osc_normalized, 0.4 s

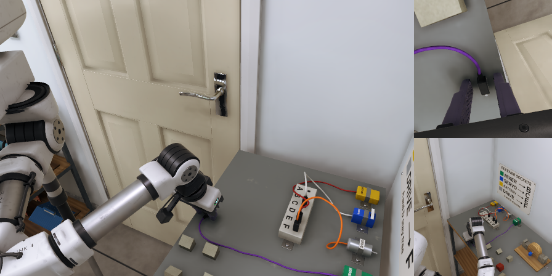R 630 -133 15, 20 25 -95, -79 61 -1, 30. Base. Camera 623 -641 608, 4 81 -59, 99 -9 -6

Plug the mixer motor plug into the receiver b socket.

[-0.003, -0.001, -0.001, 0.000, 0.000, 0.000, 1.00, 0.000, 0.000, 0.000]
